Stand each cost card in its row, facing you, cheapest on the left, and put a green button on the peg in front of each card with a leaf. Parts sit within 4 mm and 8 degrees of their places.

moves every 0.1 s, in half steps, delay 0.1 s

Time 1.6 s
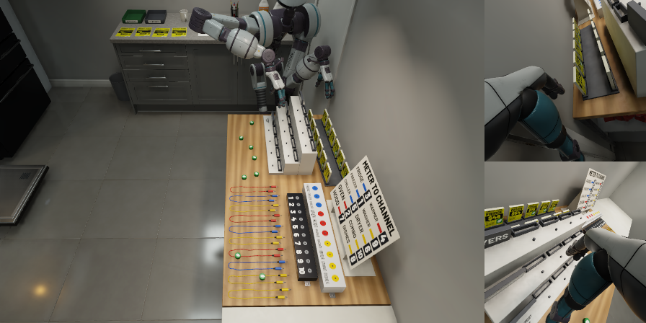C547 R558774641501600500539500408119t521486652i530630654m506630655e442682698 L643795693500600500461500592119t521514652i530370654m506370654e593832765

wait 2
B499498500
B497495501
B496492501
B494490501
B493488501
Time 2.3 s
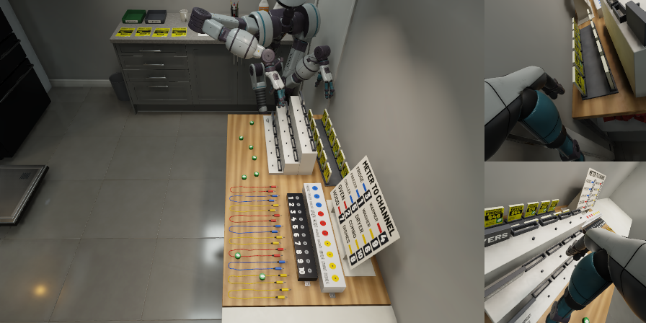C547 R556773641500600500540500408119t521486652i530630654m506630655e440682698 L641795694500600500461500592119t521514652i530370654m506370654e590832765

B492485502
B491483502
B490481502
B488479502
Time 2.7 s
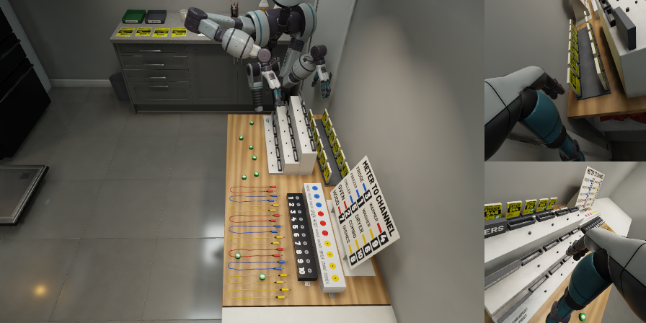C547 R550773641500600500540500408119t521486652i530630654m506630655e433682698 L635795695500600500460500592119t521514652i530370654m506370654e583832766

B487476502
B486474503
B485472503
B483470504
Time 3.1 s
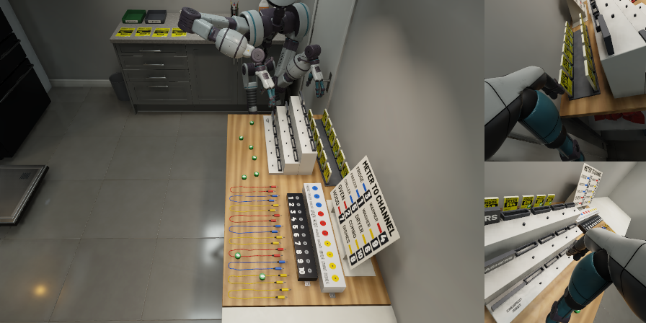C547 R540773642501600500541500409119t521486652i530630654m506630655e422682698 L624795696500600500460500592119t521514652i530370654m506370654e571832767

B482469503
B482467504
B481465504
B480463504
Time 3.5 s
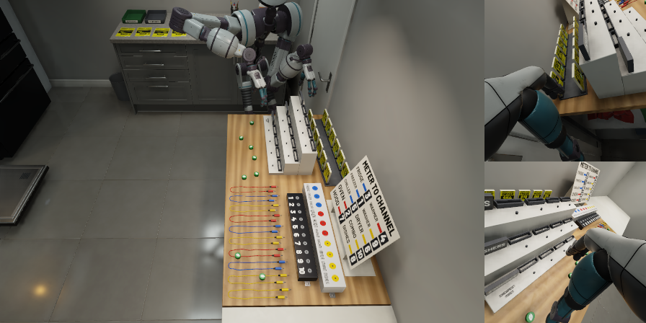C547 R527773644501600500542500409119t521486652i530630654m506630655e408682698 L611795698500600500459501591119t521514652i530370654m506370654e557832769

B479462504
B479461504
B478460504
B478459504
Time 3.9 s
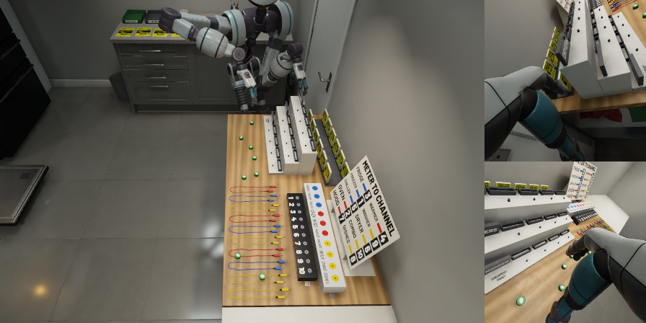C547 R512774645501600500543500410119t521486652i530630654m506630655e392682698 L595795700500600500458500591119t521514652i530370654m506370654e540832770

B477458505
B477458505
B476457505
B476456504
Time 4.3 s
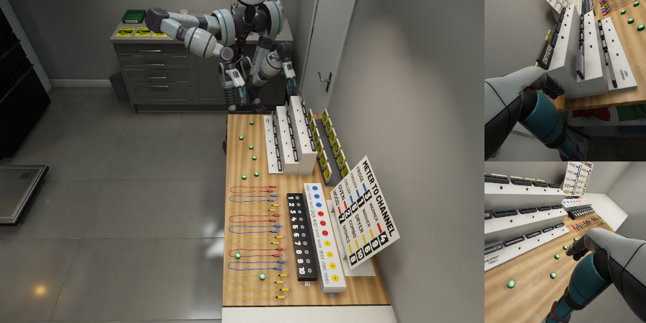C547 R493774646501600500544500410119t521486652i530630654m506630655e374682698 L575795703500600500457500590119t521514652i530370654m506370654e521832772

B476456505
B476456505
B476456505
B476456505
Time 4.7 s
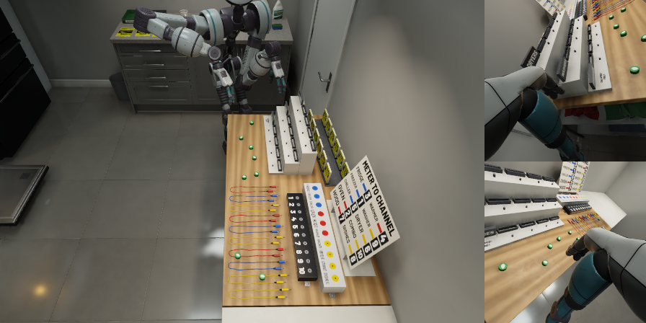C547 R477774647501600500545500411119t521486652i530630654m506630655e355682697 L558795704500600500456500590119t521514652i530370654m506370654e501832773

B476456505
B476456505
B476457504
B477458504
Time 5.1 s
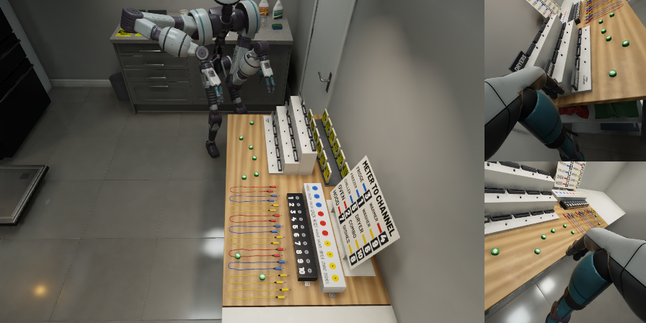C547 R459773647501600500546500411119t521486652i530630654m506630655e337682696 L540795706500600500454500589119t521514652i530370654m506370654e482832774

B478459504
B478460505
B478461505
B479462504
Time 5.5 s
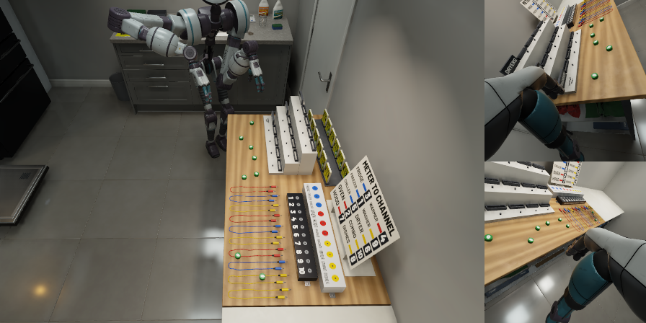C547 R442774648501600500547500412119t521486652i530630654m506630655e320682695 L522795708500600500453500588119t521514652i530370654m506370654e464832775

B480463504
B481465504
B482466504
B483468503
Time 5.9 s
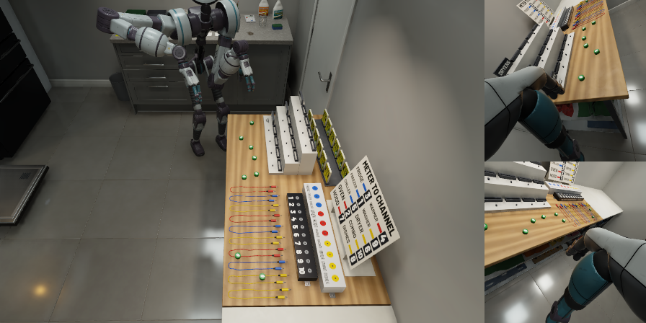C547 R426774648501600500548499413119t521486652i530630654m506630655e305682694 L505795709500600500452501588119t521514652i530370654m506370654e448832775

B483470503
B484472503
B485474503
B487476503
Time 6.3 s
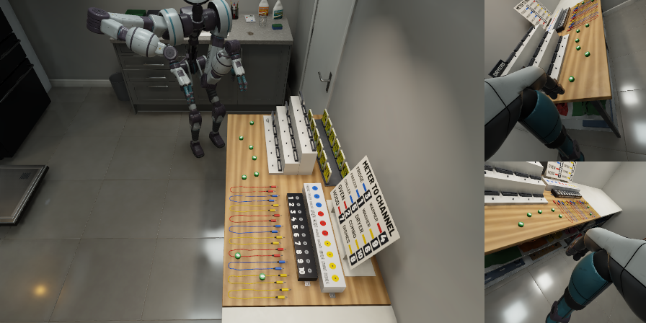C547 R414773648501600500549499413119t521486652i530630654m506630655e293682693 L493794710500600500451501587119t521514652i530370654m506370654e435832775

B488478502
B489480502
B491482502
B492485502
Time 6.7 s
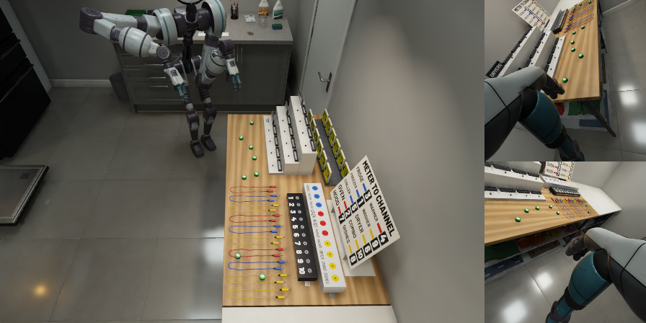C547 R407774648501600500550500413119t521486652i530630654m506630655e284682692 L485795710500600500451500587119t521514652i530370654m506370654e426832775

B493487501
B494490501
B496492501
B497495501
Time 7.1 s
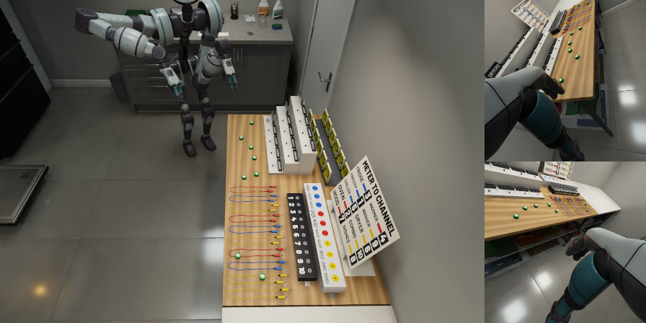C547 R401773648501600500550499413119t521486652i530630654m506630655e280682692 L479795710500600500451501587119t521514652i530370654m506370654e421832775

hold
hold
hold
hold
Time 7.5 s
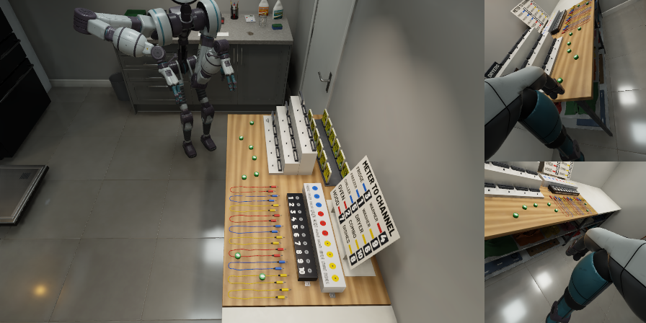C547 R401773648501600500550500413119t521486652i530630654m506630655e279682692 L479795710500600500450500587119t521514652i530370654m506370654e420832775

hold
L502500498500502498500
L503500495
L507498495499504496500
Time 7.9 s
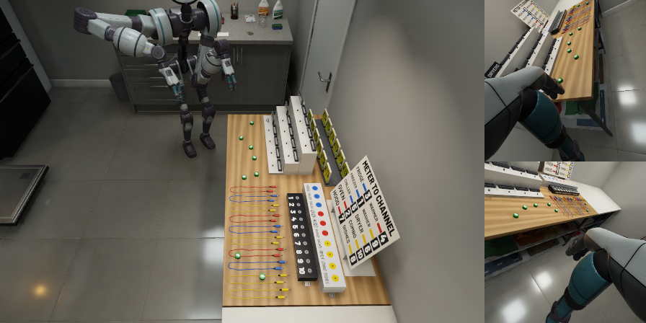C547 R401774648501600500550500413119t521486652i530630654m506630655e279682692 L479795710501600500451501587119t521514652i530370654m506370654e421832775

L509498493499506494500
L513498490501508492500e529508504
L515498490501508492500e535510505
L518498487500508490500e537510504
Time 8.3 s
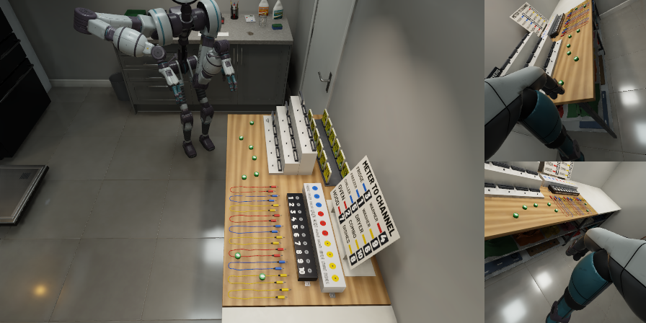C547 R401773648501600500550499413119t521486652i530630654m506630655e279682692 L482794708506600500455503589119t521514652i530370654m506370654e426833776

L520498485500510488500e537510504
L522496482500512486500e543510505
L524496482500514486500e547508505
L527496482500514486500e552508506
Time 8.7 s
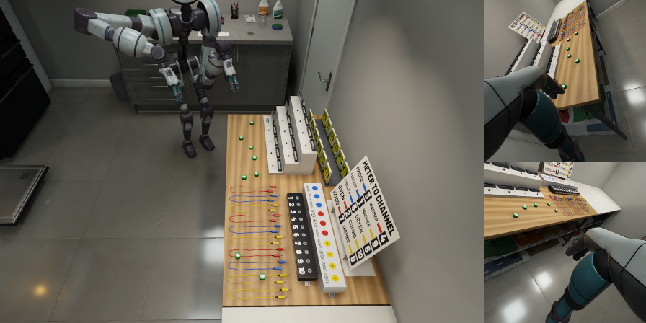C547 R401773648501600500550499413119t521486652i530630654m506630655e279682692 L486793705515599499463507593119t521514652i530370654m506370654e434835776

L531496481500516484500e556508507
L531494479501516484500e562506509
L533494477501518482500e566506508
L535492476501518482500e570504509
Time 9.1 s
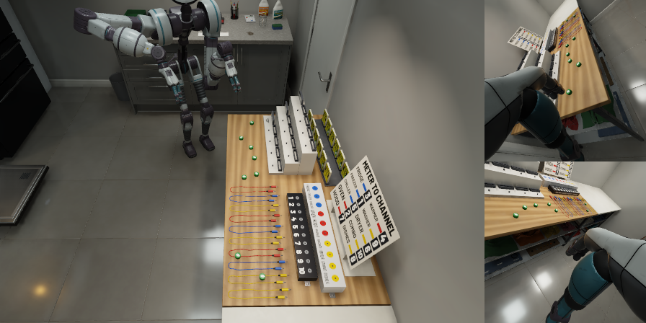C547 R401773648501600500550499413119t521486652i530630654m506630655e279682692 L492792701525597498473509596119t521514652i530370654m506370654e447836778

L535494476501518482500e571504513
L532492475499518482500e575500515
L530492473500518484500e579500516
L528494471500518486500e582498518
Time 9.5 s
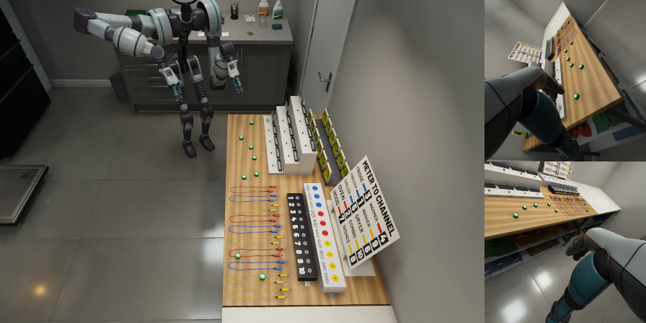C547 R401774648501600500550500413119t521486652i530630654m506630655e279682692 L500791695538592494488511599119t521514652i530370654m506370654e462837780

L524494472498518488500e584492519
L522496472498520488500e585490525
L522498474498520490500e587488527
L522498474498520490500e589482527
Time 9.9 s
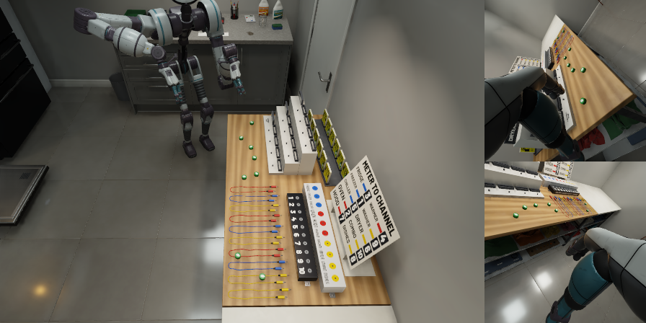C547 R401774648501600500550500413119t521486652i530630654m506630655e279682692 L504790690545589490501511599119t521514652i530370654m506370654e479834784

L523502478501518492500e592480530
L525504480503518493500e592474532
L526504484503518495500e592470534
L528508487503518495500e593468536
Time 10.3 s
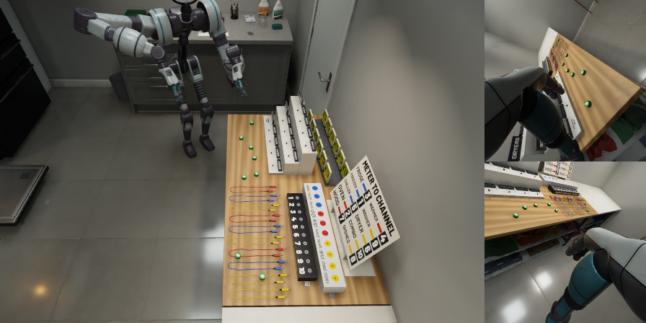C547 R401773648501600500550499413119t521486652i530630654m506630655e279682692 L509790685549586485514509599119t521514652i530370654m506370654e498829789

L531510491504516497500e593464540
L534510495506516497500e591458540
L536508498506514499500e590452543
L539512504506514501500e586450545
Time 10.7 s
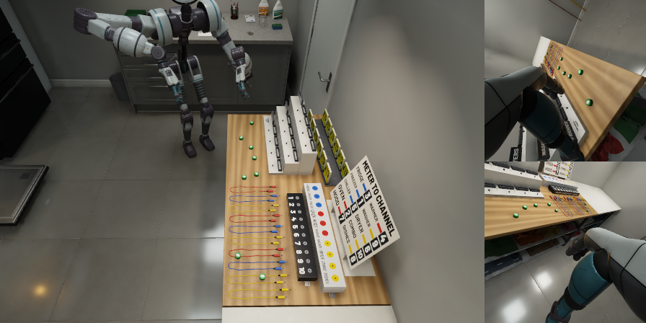C547 R401773648501600500550499413119t521486652i530630654m506630655e279682692 L515791683550585483525505597119t521514652i530370654m506370654e516821796

L544512509509512503500e585444550
L547510513509510503500e581440550
L549508517509508505500e579436552
L552510522509506507500e575434553
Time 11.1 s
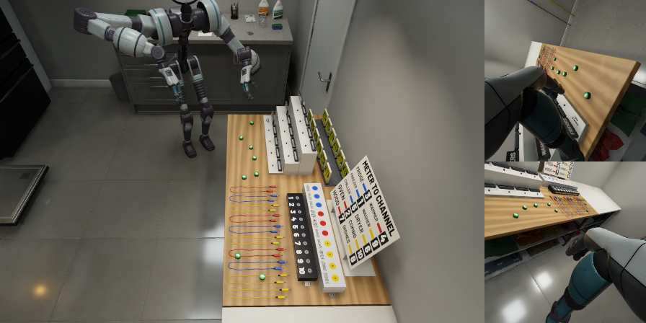C547 R401774648501600500550500413119t521486652i530630654m506630655e279682692 L525794685548587485532498595119t521514652i530370654m506370654e533809806

L555506526509504507500e571430556
L557504530509502509500e565428557
L558502533509502509500e560426558
L560498537510500511500e556424560
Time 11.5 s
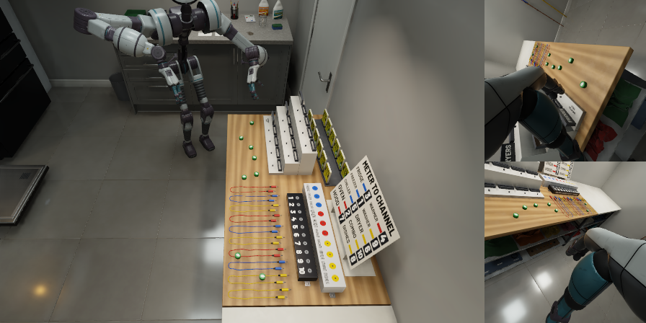C547 R401774648501600500550500413119t521486652i530630654m506630655e279682692 L536795691544589491534493594119t521514652i530370654m506370654e546795817

L561494541508498511500e550422561
L562492545508494511500e544422562
L562490547508492511500e540424563
L562486547506492511500e536422561
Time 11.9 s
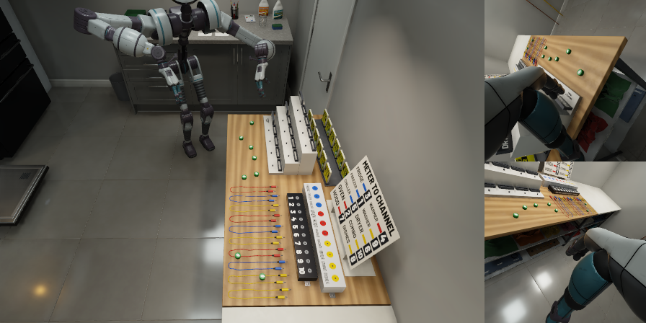C547 R401773648501600500550499413119t521486652i530630654m506630655e279682692 L548794700538592497532490594119t521514652i530370654m506370654e556779829

L562482549506490513500e530424562
L561478551504490514500e524424563
L559474554504488514500e518424562
L557474554504486512500e514428563
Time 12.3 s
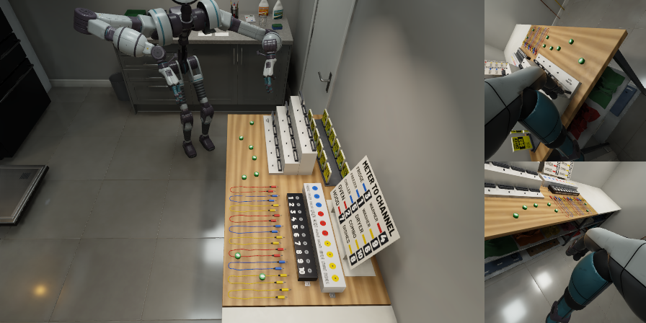C547 R401774648501600500550500413119t521486652i530630654m506630655e279682692 L560790710530595503526489596119t521514652i530370654m506370654e561764841

L557470554502486512500e509428559
L553470554500486512500e505432560
L553466553500484512500e503434558
L548464551500484512500e500436553
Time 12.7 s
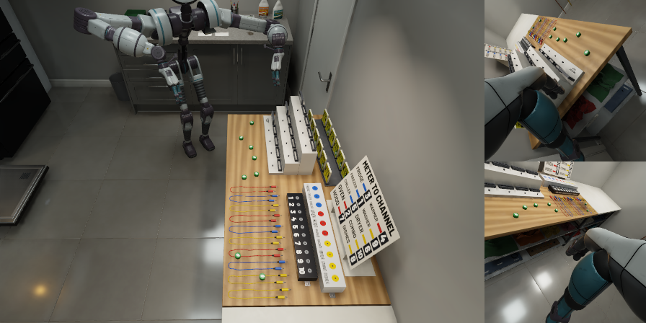C547 R401774648501600500550500413119t521486652i530630654m506630655e279682692 L571784721522597506517490598119t521514652i530370654m506370654e562750853

L546464551500484510500e496440551
L546462549498484510500e492440554
L542464550498484510500
L540466548495484509500
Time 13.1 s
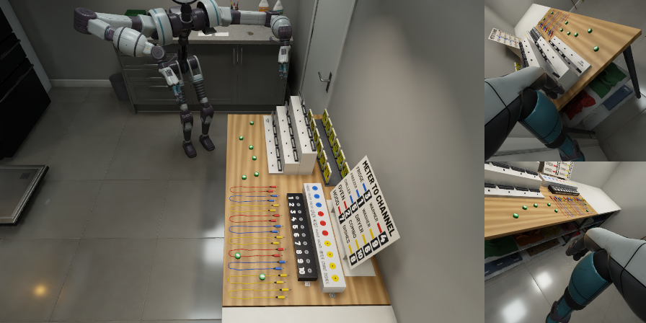C547 R401773648501600500550499413119t521486652i530630654m506630655e279682692 L579778730515599507508492599119t521514652i530370654m506370654e561739863

L537464545495486509500
L535464543495486509500
L531466542497486509500
L530468540497486507500
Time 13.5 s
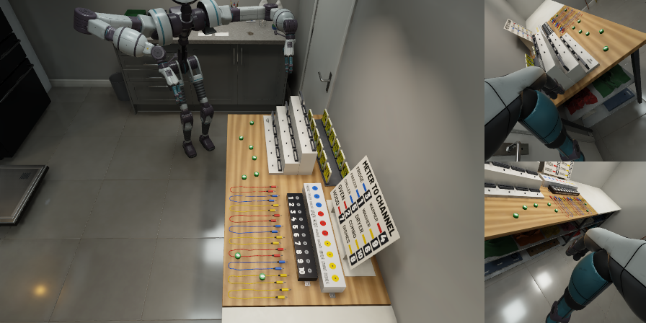C547 R401773648501600500550500413119t521486652i530630654m506630655e279682692 L586771739508600505498495600119t521514652i530370654m506370654e559730872

L528468536495488505500
L523470533495490505500
L519474529497490505500
L518478526497490505500
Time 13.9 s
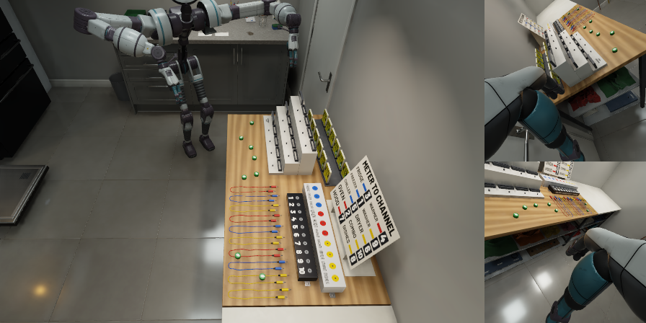C547 R401773648501600500550499413119t521486652i530630654m506630655e279682692 L591764746503600503490498599119t521514652i530370654m506370654e556723878

L518480524497492505500e491484522
L513482520497494505500
L511484517498494502500
L508488515498494502500
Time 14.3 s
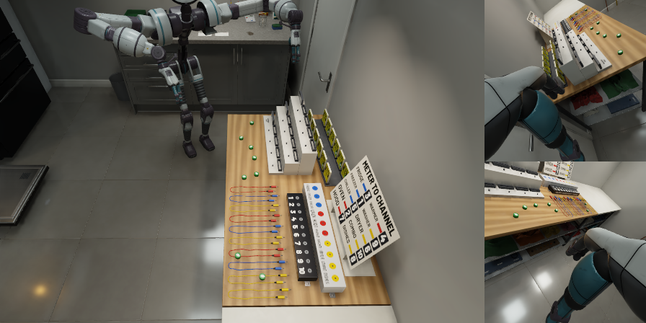C547 R401773648501600500550500413119t521486652i530630654m506630655e279682692 L594760750501600501485499599119t521514652i530370654m506370654e554720882

L505492509
hold
L502498502
hold
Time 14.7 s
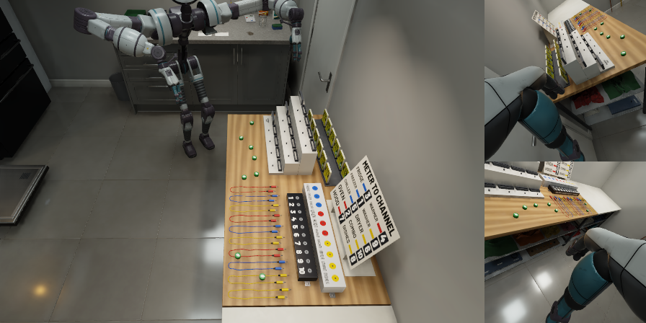C547 R401773648501600500550500413119t521486652i530630654m506630655e279682692 L595759752500600500483500599119t521514652i530370654m506370654e553719883

hold
hold
B501499500
B504497500
B510494500
